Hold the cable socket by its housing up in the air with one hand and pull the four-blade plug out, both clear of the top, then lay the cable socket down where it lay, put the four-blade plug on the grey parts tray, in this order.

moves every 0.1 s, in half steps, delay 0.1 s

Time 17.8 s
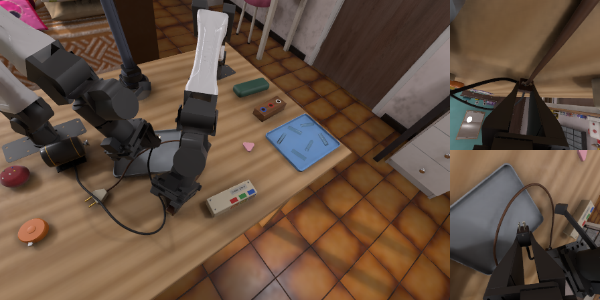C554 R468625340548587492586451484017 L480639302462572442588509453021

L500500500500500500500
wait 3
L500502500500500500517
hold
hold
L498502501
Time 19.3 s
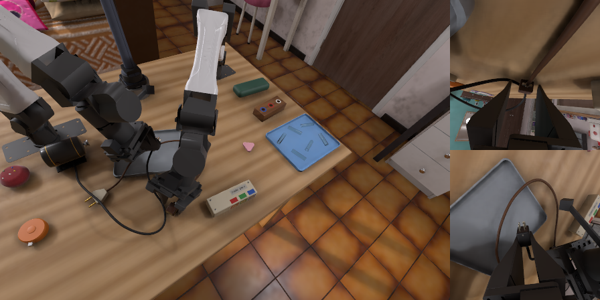C554 R467629340544589490586455478017 L481639303463573443588508453044

R488580495 L582350522460464472500
R500562494 L590342515452458471500
R508542493 L584360500450460473500
L574394495458464479500
R499528498 L557432494471472486500
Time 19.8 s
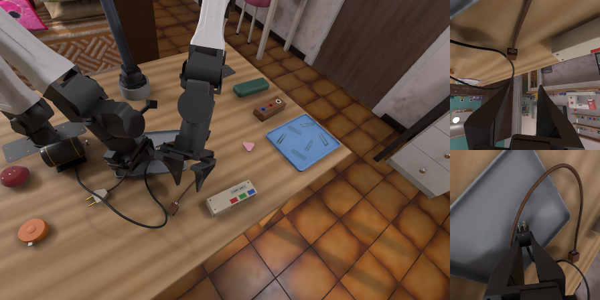C554 R465639340540591489587458474017 L492618308483565426594489468048

L541464496483480491500
hold
hold
hold
hold
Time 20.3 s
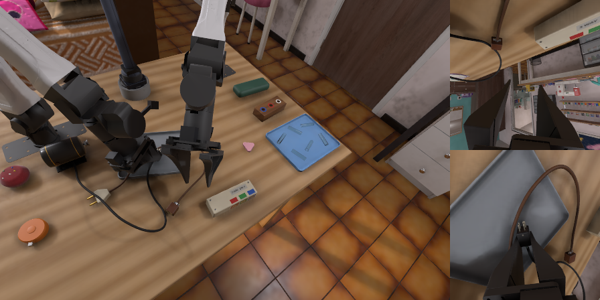C554 R467639339543590488586456474017 L496615307493561421596482477048

hold
R490518501500502506500
R494510502501500502517
R496508501
R494508502
hold
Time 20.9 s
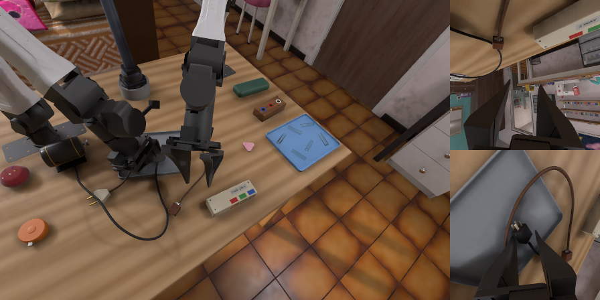C554 R469638339546588487584453474034 L496614307493560421596481477048

R481514506
R475502507
R467486510
R454462514503500510503
R440436516503500510509
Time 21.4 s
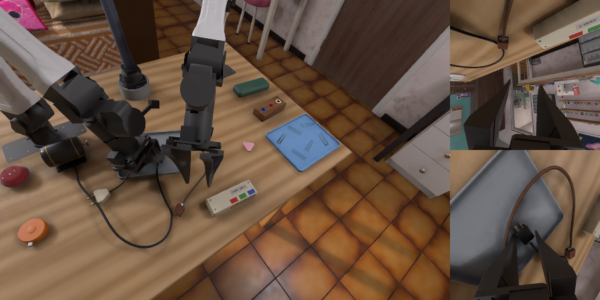C554 R468638339545589487585454474034 L496614307493560421596481477048

R429408515
R423392515501500504505
R422390513
R422402511
R426426512
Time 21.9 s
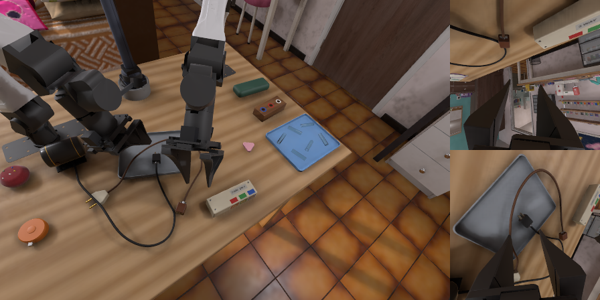C554 R459622340546588486583452473048 L497614307493560421596481477048

R435448513
R450470513
R466482512505496509503
hold
hold
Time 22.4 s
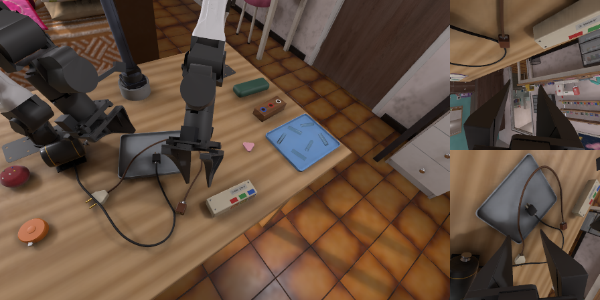C554 R450615341542590487585456473051 L497614307493560421596481477048

hold
hold
hold
hold
hold
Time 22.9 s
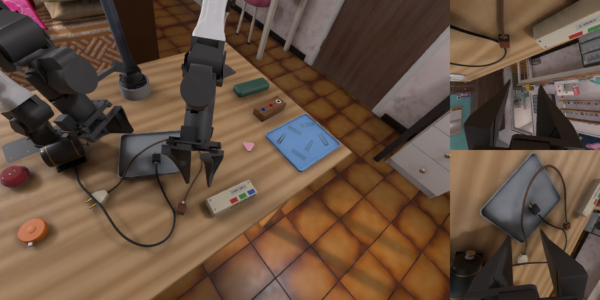C554 R449615342540591487586458472051 L497614307493560421596481477048

hold
hold
hold
hold
hold
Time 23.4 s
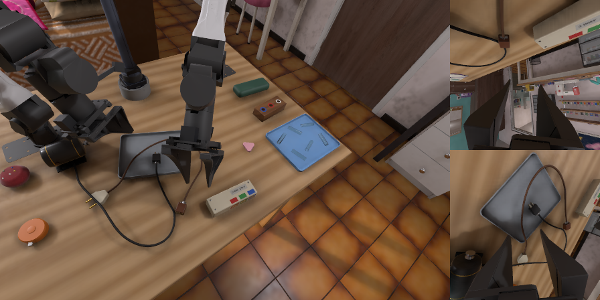C554 R449615342540591487586458472051 L497614307493560421596481477048

done
